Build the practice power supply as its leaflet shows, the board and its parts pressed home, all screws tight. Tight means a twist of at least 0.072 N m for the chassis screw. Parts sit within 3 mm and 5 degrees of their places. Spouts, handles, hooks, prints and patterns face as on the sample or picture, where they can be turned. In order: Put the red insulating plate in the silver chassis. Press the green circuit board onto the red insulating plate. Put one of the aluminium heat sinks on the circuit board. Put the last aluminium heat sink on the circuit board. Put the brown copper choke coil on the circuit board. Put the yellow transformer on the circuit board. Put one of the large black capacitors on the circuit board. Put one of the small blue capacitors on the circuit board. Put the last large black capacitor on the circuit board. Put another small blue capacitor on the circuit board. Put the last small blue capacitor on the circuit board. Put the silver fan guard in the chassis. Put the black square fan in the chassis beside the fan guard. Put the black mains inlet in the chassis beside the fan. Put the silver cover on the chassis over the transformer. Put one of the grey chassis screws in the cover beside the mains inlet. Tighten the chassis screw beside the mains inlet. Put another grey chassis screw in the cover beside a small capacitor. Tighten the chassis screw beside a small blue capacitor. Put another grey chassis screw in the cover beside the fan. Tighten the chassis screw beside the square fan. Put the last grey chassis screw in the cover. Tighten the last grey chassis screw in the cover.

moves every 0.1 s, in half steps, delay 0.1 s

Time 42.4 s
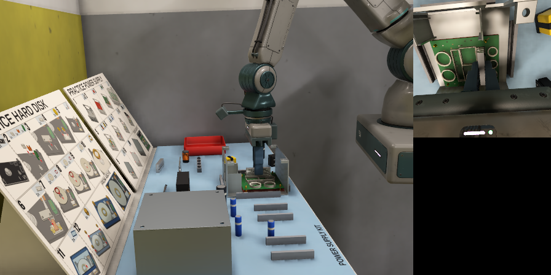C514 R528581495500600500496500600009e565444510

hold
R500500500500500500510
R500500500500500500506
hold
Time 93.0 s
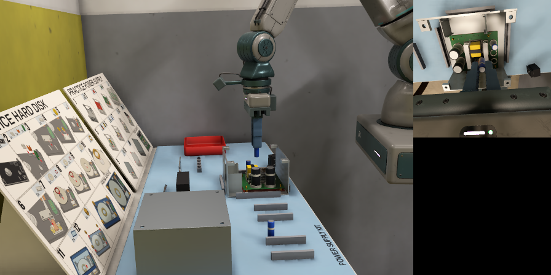C514 R528564495500600500497500600011e577435514

R505554524
R500540507
R500522500
hold
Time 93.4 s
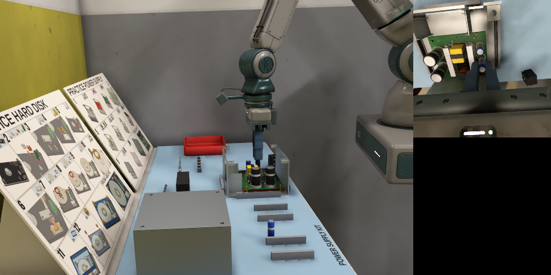C514 R529574500500600500497500600011e572439517

hold
hold
R500502500
R500506500
R500510500
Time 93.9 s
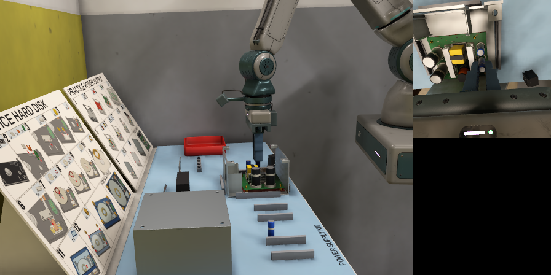C514 R529574500500600500497500600011e571440516

R500512500
R500514500
R500516500
R501520498
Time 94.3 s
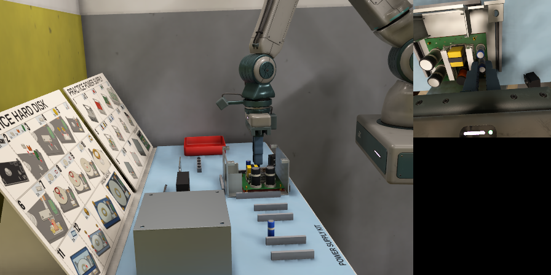C514 R529577500500600500497500600011e569441516

R502522501
R502524501
R502522501
R502512501
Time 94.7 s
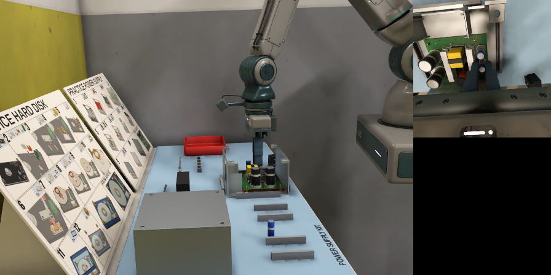C514 R529577500499600500497500600011e568442516

R502502501
R502500501
hold
hold
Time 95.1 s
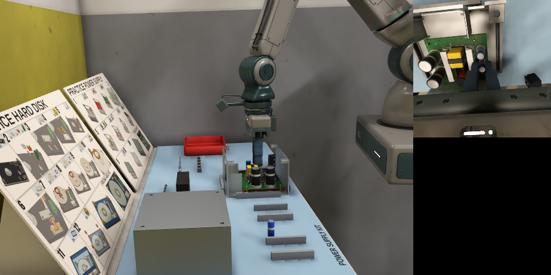C514 R529577500499600500497500600011e569442516

R502500501501500498510
R502500501501500498507
hold
hold
